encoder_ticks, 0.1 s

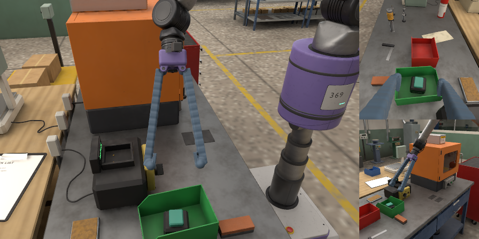R joints 78 48 97 65 39 -123, 435 -757 205, 60 -9 -79, -15 -99 0, 108. Torso joints 350. Camera 975 -858 700, -82 17 -55, 20 98 0
2931,2600,3155,2790,2489,643,108,350

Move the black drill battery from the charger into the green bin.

done
